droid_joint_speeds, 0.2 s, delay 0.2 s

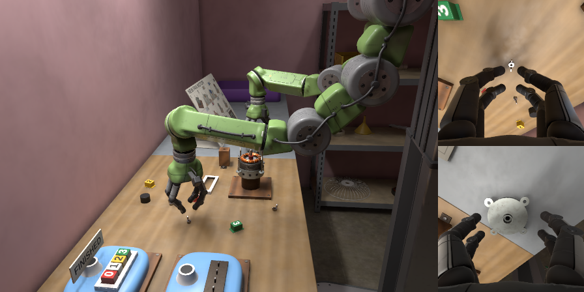R joints 20 -20 66 48 142 115 -106, 451 -331 64, 0 0 -100, -67 -75 0, 102, tips 18 -59 147, 18 59 147, -18 59 146, -18 -59 147. L joints 7 10 22 67 145 119 -5, 553 233 60, 7 -8 -99, 75 67 0, 20, tips 19 18 147, 18 -18 146, -18 -17 146, -18 18 146. Torso joints 797. Base. Camera 214 987 563, 28 -89 -37, -96 -28 -4

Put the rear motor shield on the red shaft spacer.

[-0.02, 0.02, -0.05, 0.00, 0.03, -0.05, 0.04, 0.19, 0.000, 0.000, 0.000, 0.000, 0.000, 0.000, 0.000, 0.000, 0.000, 0.000, 0.000, 0.000, 0.00, 0.00, 0.00, 0.00, 0.00, 0.00, 0.00, 0.84, 0.000, 0.000, 0.000, 0.000, 0.000, 0.000, 0.000, 0.000, 0.000, 0.000, 0.000, 0.000, 0.000, 0.000, 0.000, 0.00]
